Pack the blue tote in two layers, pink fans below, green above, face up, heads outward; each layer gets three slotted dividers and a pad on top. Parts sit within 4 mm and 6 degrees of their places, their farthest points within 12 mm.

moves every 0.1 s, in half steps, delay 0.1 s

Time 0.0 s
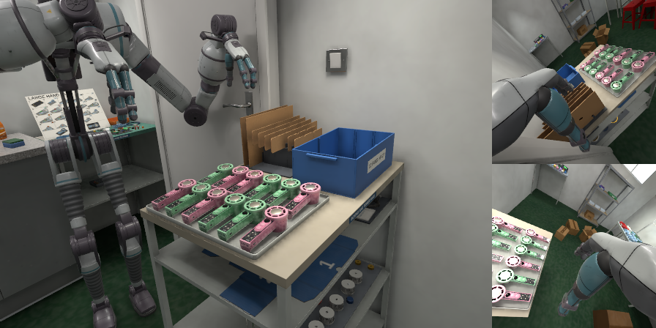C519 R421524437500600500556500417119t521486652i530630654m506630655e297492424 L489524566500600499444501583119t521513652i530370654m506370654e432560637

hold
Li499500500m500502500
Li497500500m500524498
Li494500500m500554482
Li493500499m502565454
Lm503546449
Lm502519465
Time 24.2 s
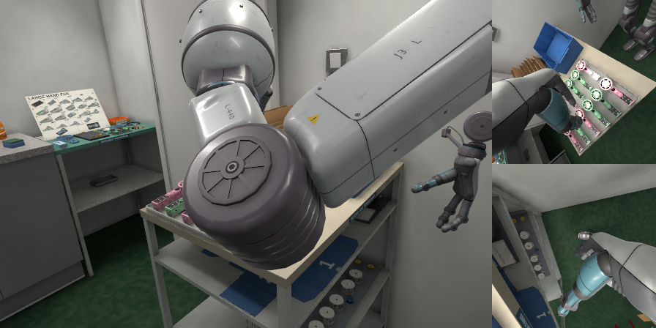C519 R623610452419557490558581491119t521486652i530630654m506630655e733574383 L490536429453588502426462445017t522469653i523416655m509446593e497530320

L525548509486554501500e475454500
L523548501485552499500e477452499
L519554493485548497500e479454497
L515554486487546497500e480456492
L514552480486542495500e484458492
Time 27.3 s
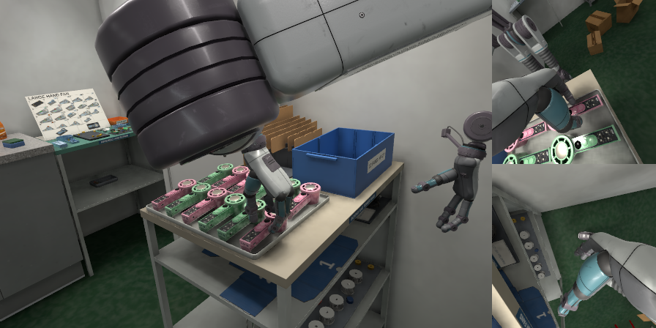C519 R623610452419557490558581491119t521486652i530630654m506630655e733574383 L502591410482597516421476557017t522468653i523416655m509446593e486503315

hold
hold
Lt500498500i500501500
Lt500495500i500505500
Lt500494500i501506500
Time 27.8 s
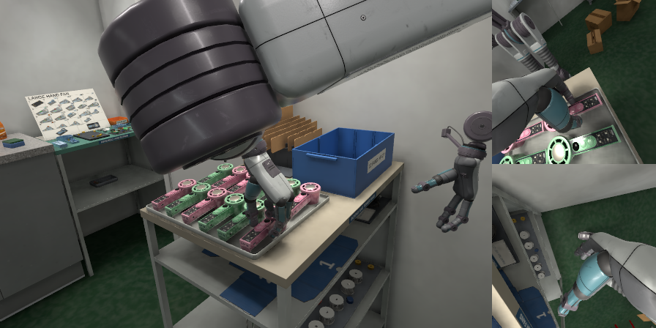C519 R623610452419557490558581491119t521486652i530630654m506630655e734574383 L502593410482597516421476556016t522467653i523416655m509446593e486504314

Lt500494500i501506500
Lt500496499i501505499
Lt500490497i501511497m500500497
L500500500t501484495i502517495m500501496
L500486500t502483495i503517494m500500496
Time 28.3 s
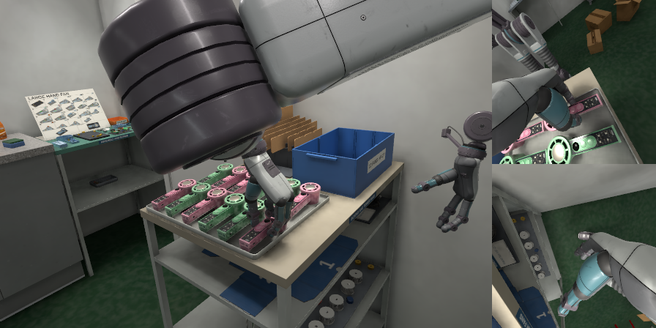C519 R623610452419557490558581491119t521486652i530630654m506630655e734574383 L502593410482597516421476556010t521464653i523420655m509445591e486504314

L500466500t502482495i503519494m500500496
L502438501m500500496
L505414503500496500500m500500496
L511400512500486502500m500500496e493464496
L524396523502472501500
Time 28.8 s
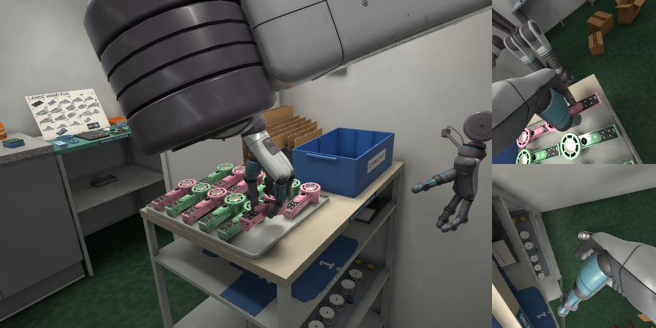C519 R623610452419557490558581491119t521486652i530630654m506630655e734574383 L503578411481597516420475554009t521463653i523420655m509446584e485499313

L537404536502458501500m500500496
L548426546502446501500
L552448553502438501500
L554466555502436501500m500499498
L554480555505436503500
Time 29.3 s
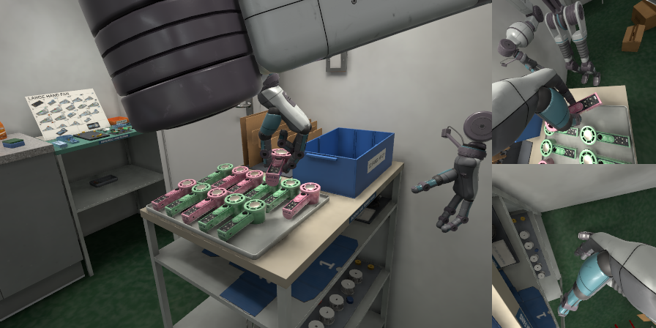C519 R623610452419557490558581491119t521486652i530630654m506630655e734574383 L514557422473596507405472512009t521463653i523420655m509445580e483496316

L554488555505436503500
L554494555503436503500e494516536
L552500555503436503500
L552502555503436503500
L553500557503436503500
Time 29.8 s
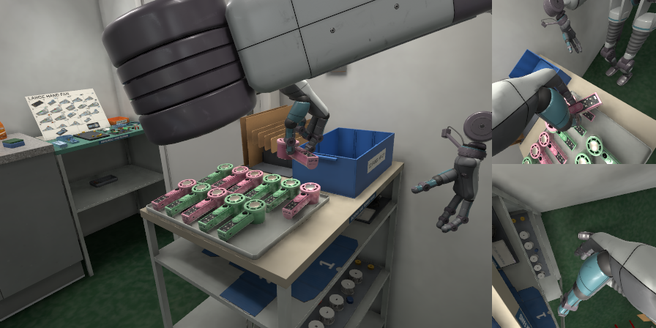C519 R623610452419557490558581491119t521486652i530630654m506630655e734574383 L528555435470595490416469456010t521463653i523420655m509445579e482501327

L552502555501436506500
L552502555501436506500
L552502555501436504500
L550502556501436504500
L550502556499436504500
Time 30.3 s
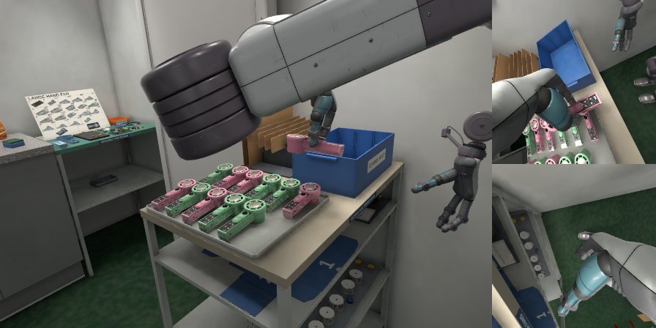C519 R623610452419557490558581491119t521486652i530630654m506630655e733574383 L542555449478594473456466417010t521463653i523420655m509445579e483510345

L550500556499436504500
L550502556497436505500
L550502554497436505500
L550502554497436505500e534522599
L549502552497436505500e522488600
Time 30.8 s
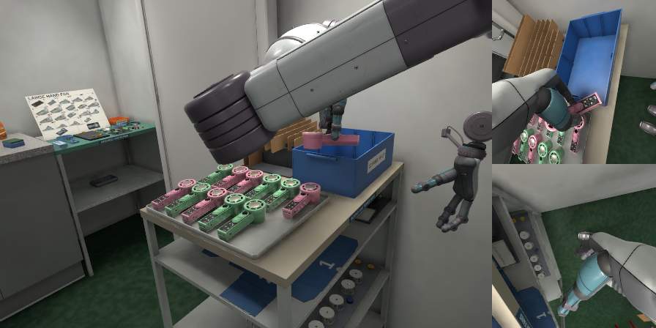C519 R623610452419557490558581491119t521486652i530630654m506630655e733574383 L556555463496592462512463408010t521463653i523420655m509445579e490521370

L549502552497436503500e513458600
L549504552497436503500e511444596
L547506550498440500500e514438591
L544510547498442500500e514438583
L535514537498452500500e514446567
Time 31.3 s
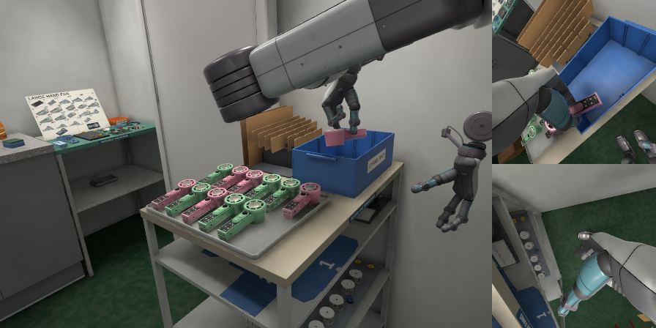C519 R623610452419557490558581491119t521486652i530630654m506630655e733574383 L570556477518591462561460432010t521463653i523420655m509445579e495511396

L525518527498466500500e513460546
L513516513500480500500e508478525
L505508505500492500500e502492510
hold
hold
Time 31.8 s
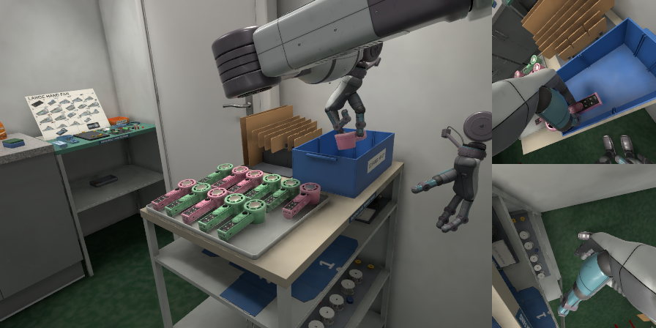C519 R623610452419557490558581491119t521486652i530630654m506630655e734574383 L575560482526590466575459448010t521463653i523420655m509445579e497502407

hold
L500502500
L501518496501502496500
L503538493501502494500
L502560491501502496500
L501576496e505534486
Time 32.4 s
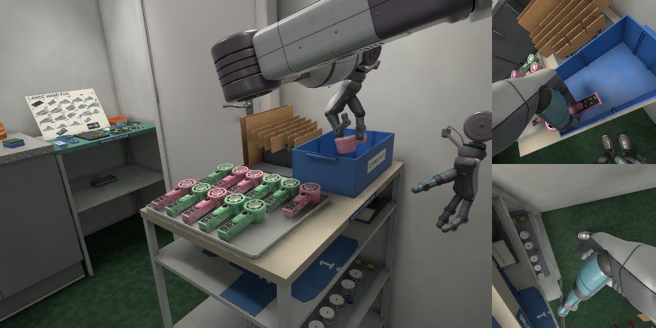C519 R623610452419557490558581491119t521486652i530630654m506630655e734574383 L576564481528590466573457447010t521463653i523420655m509445579e497505405

L501588498e507536488
L500586498e510538489
L501572498e510532489
L500554498e508524492
L501536498e505516495
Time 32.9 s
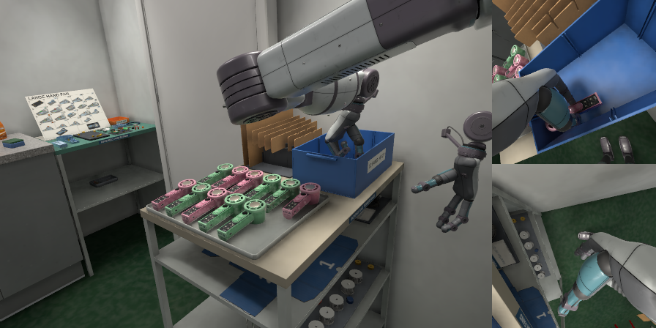C519 R623610452419557490558581491119t521486652i530630654m506630655e734574383 L576586481528590466572457446010t521463653i523420655m509445579e499515402

L501526498t503483495e503512497
hold
hold
L500500500
hold
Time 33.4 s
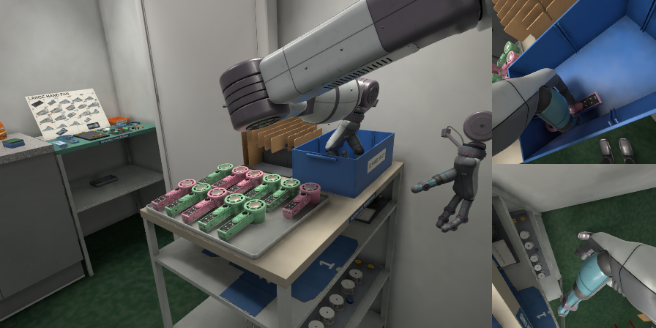C519 R623610452419557490558581491119t521486652i530630654m506630655e733574383 L576591480528590466573457446010t522463653i523420655m509445579e500517401

Lt502487497i502514496
Lt501496499i501505499
Lt500501500i500499500
hold
Lt500501500
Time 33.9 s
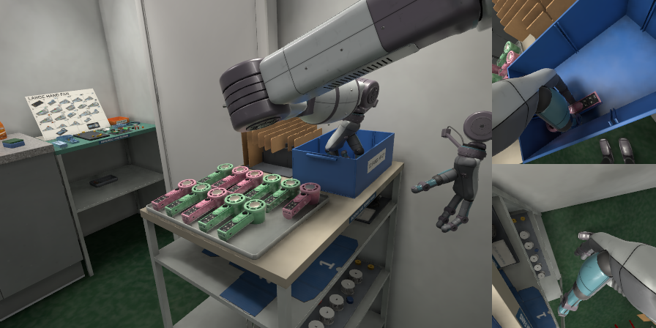C519 R623610452419557490558581491119t521486652i530630654m506630655e734574383 L576591480528590466573457446012t522464653i523419655m509445579e500517401

Li500500499
Lt500503500i500498500
Li500497500
hold
Lm500501504
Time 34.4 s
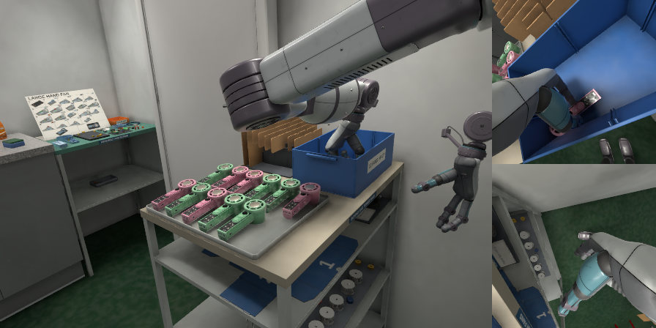C519 R623610452419557490558581491119t521486652i530630654m506630655e734574383 L576591480528590466573457446016t522467653i523416655m509445579e500517401

L502500501m500501508
L508498515497500495500t500501500i500501500m500502509
L513498530494498491500m500500508
L518498539491498490500m500500503
L519498539491498490500m500500503
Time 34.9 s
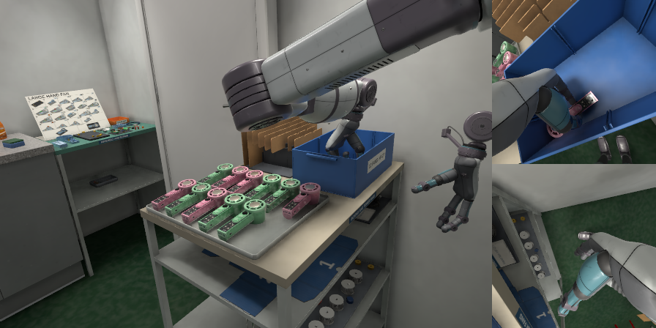C519 R623610452419557490558581491119t521486652i530630654m506630655e734574383 L578591483531588464571454448016t522468653i523415655m509447588e502518403

L519496528494500493500m500500503
L520496516497500495500
L517498502
L513500493
L508500492
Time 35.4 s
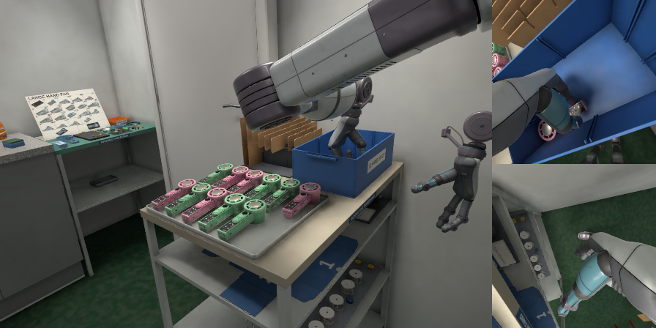C519 R623610452419557490558581491119t521486652i530630654m506630655e734574383 L583590489537584460569446451017t522468653i523416655m509446592e507519409

L501498498
L497486503e495486505
L495468505
L495448505
L492434502
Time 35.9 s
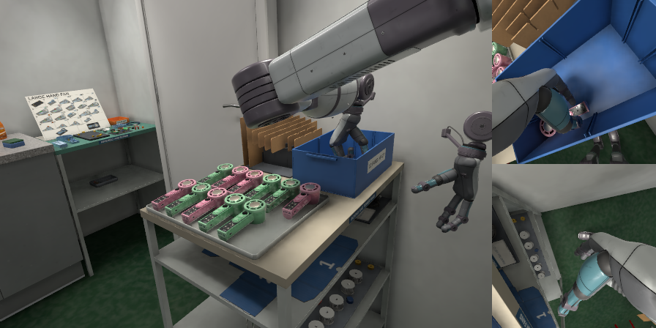C519 R623610452419557490558581491119t521486652i530630654m506630655e734574383 L584587489537584460569447450017t522468653i523416655m509446592e506517410

L473420498500500502500
L451418493503500503500e465450482
L425430489505500503500e456450461
L408450485507500504500e452458444
L395468484508498506500e454466435
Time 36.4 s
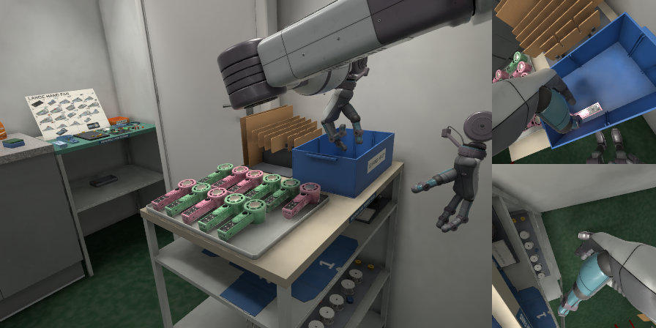C519 R623610452419557490558581491119t521486652i530630654m506630655e734574383 L574567488535586463570450449017t522468653i523416655m509446592e498507406

L392478485508498506500e457472430
L392484485508500506500e461474429
L393490482508500506500e464478428
L391496483510498508500e468482427
L391498483510498508500e473484428
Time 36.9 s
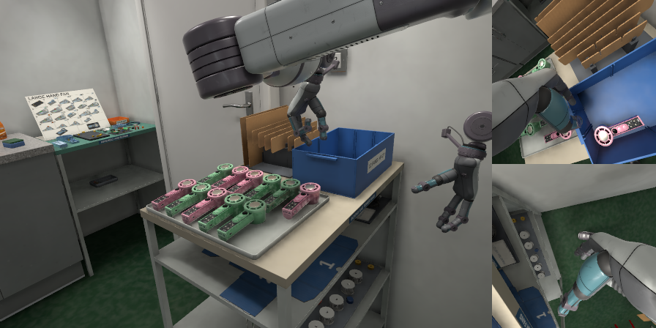C519 R623610452419557490558581491119t521486652i530630654m506630655e734574383 L544562484530590470573458446017t522468653i523416655m509446592e487499387

L391504483508500508500e477486429
L392508485508500508500e482488432
L392514485510498508500e484490434
L393520484510498506500e487496437
L397532483510498506500t499500500e492502442
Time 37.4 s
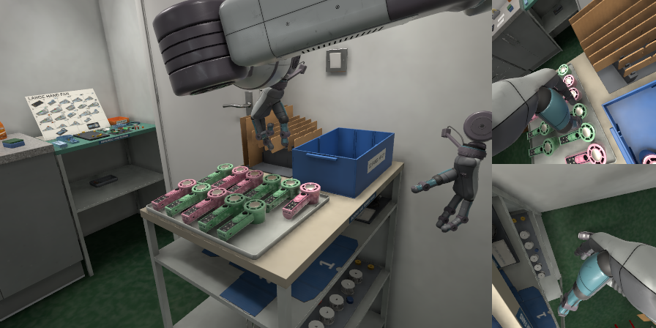C519 R623610452419557490558581491119t521486652i530630654m506630655e734574383 L514563480524595478576468444017t522468653i523416655m509446592e481495368

L404544484510498506500e496506450
L423560487508500506500
L447572492505500505500
L470566497
L490550500
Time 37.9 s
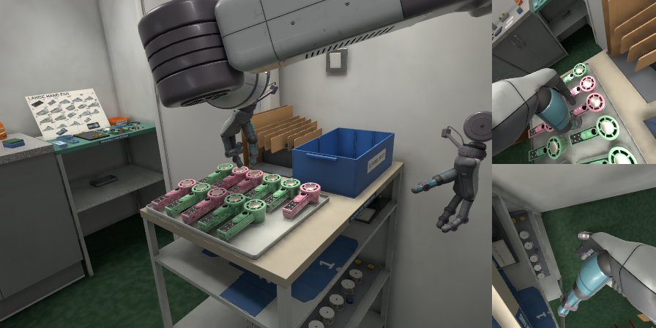C519 R623610452419557490558581491119t521486652i530630654m506630655e734574383 L491577477520597484578474442017t521468653i523416655m509446592e480498357

L500528500
L502510500
hold
hold
hold
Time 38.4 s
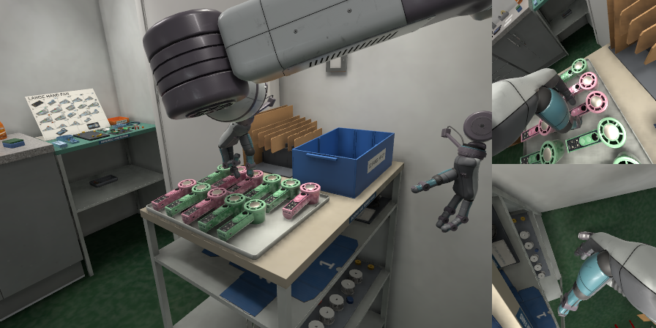C519 R623610452419557490558581491119t521486652i530630654m506630655e734574383 L490583477519597485578475442017t521468653i523416655m509446592e481501357

hold
L500518502500500502500
L501538504e502510510
L500546502
L499536502500498502500
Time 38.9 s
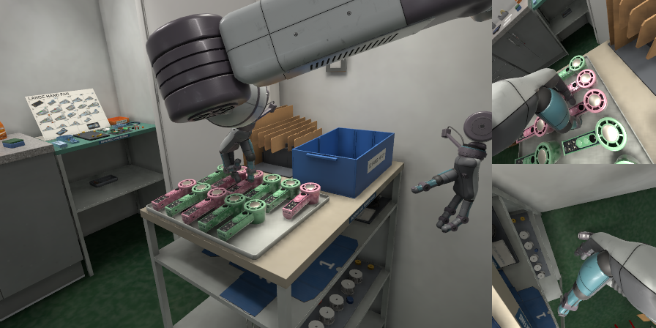C519 R623610452419557490558581491119t521486652i530630654m506630655e734574383 L490589477519597485578476442017t521468653i523416655m509446592e481503358

L500522500
hold
hold
L500500500
Lt500498500i500502500
